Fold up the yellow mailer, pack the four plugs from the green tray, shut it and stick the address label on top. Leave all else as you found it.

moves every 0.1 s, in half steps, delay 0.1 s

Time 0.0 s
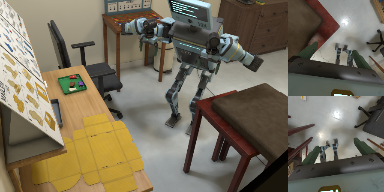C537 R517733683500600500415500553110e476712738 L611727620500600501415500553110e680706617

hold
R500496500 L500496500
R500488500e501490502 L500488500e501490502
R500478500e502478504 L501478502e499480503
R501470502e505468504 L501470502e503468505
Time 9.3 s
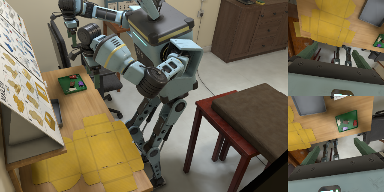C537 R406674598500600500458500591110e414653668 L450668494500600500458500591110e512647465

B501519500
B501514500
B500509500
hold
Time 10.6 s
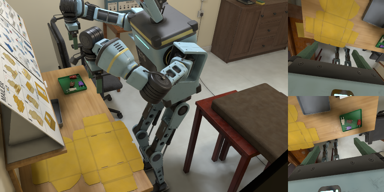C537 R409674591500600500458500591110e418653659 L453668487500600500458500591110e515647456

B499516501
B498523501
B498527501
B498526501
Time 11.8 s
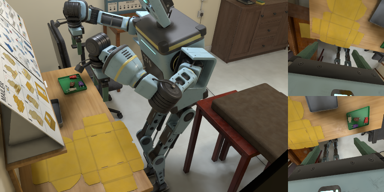C537 R416674577500600500458500591110e425653645 L461668473500600500457500590110e524647443

hold
hold
R504530469e499490489 L494542483500502500500e518502491
R509560437497502499500e498480474 L488582463503502501497e535504485
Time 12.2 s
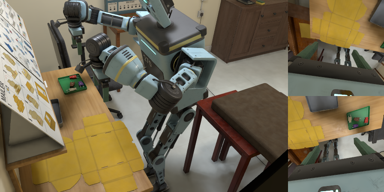C537 R416674577500600500458500591110e425653645 L461668473500600500457500590110e524647443

R511570425e498482465 L485598454503502501500e535506485
R510566427497502499496e495496455 L485596456504504503500e525518487
R509568430497502499500e493518447 L485598458
R509570430497502499500e493530443 L485598458501502502497
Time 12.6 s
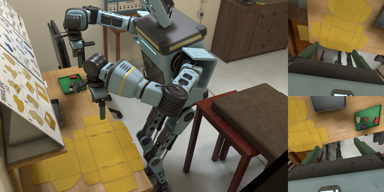C537 R418688562501600499459501591106e425650637 L459688464500600502459498591107e530649440

R510568427497502499500e497530441 L485594458502502504500
R510570427497504499500 L485596458503504501500
R510568427 L485594458503504501500
R511570429496502502497 L486596460501502502497
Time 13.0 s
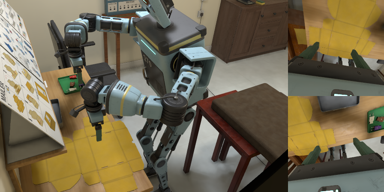C537 R420703546502600498461503592106e424657624 L455709455499600504461496592104e531658438

R511570429496502500500 L486596460502502504500
R510568427497502499497 L486596460
R510568427497502499500 L487594466501502502500
R508568428 L490592476501502502500
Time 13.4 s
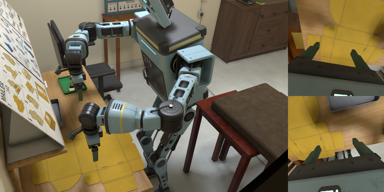C537 R423718531502600496462504593102e426665609 L452730446498600506463494593101e530668438

R510568432497502499500e527530435 L494592488
R509568435496502500500 L497584495
R508572444496502502497 L500550500
R505576457498502501497 L500516500500500500500
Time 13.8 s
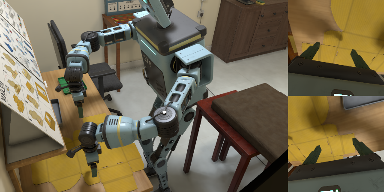C537 R424734516503600494464506593102e432672594 L451750443498600506464493593101e527677441

R503578476
R503576492
R500548500
hold
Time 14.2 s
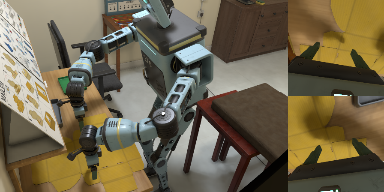C537 R425750509503600494465506593099e438682587 L451753443498600506464493593101e527678441

hold
R500500500
R499506498 L500506500
R497534490 L496534488500498500500
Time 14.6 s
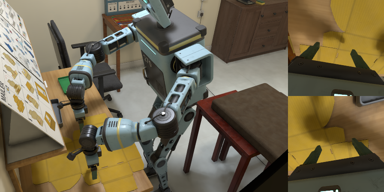C537 R425752509502600494464507593099e439683587 L451752443498600506464493593101e527678441

R495560485500498500500 L494560479e480522514
R496556488 L496556484500498500500
R497534495 L496532493
R498522501 L499520498
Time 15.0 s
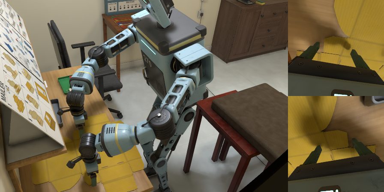C537 R425762507503600494464507593099e444688582 L450762440498600507463493593101e524681443

R501518502 L500518500
R500512500
L500508500
hold
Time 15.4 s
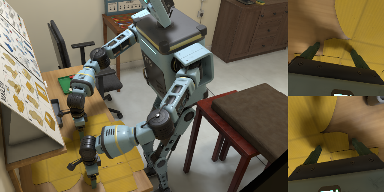C537 R424764507502600494464506593099e446689581 L450765440497600506463494593101e523683445

hold
R504506494 L498504505
R504502487496500497500 L495502512
R507502483 L493502517
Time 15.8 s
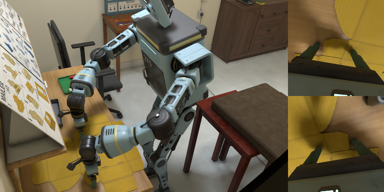C537 R424765507501600496463505593099e446689580 L450765440498600505463495593102e522683445

R505502484 L490502521
R487502502495496498500 L484502531504496503500
R468502521495492498500e479494524 L477502543504492503500
R453504535497492499500e472494532 L473502552503492501500
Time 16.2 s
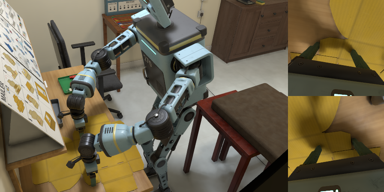C537 R425764506502600495462506592099e447689579 L448765443498600505461495592102e521683445

R454504537497492499500e475498531 L473502552504492500500
R472504523498494501500 L482502536505494502497
R485504510 L491502518504498503500
R496502506 L500500500
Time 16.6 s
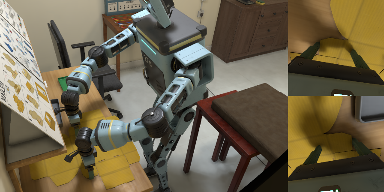C537 R416764512503600494458506591099e443688584 L444765451498600505456494590100e518683448

R493498513497498499503 L505496493503500501496
R499486512 L513478498
R517472503500500500504 L520460512499500503481
R547478492504500503500 L542466535496500505500
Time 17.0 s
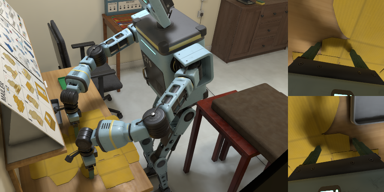C537 R416763514503600494457507590102e440688587 L445763451497600506456494590096e519682446

R575494489505500502500 L567486551496500505476
R588504487507500501500 L577494559494500505500
R581504488506500504500 L576494562494500505477
R565510492505500502500 L576494565494500505500
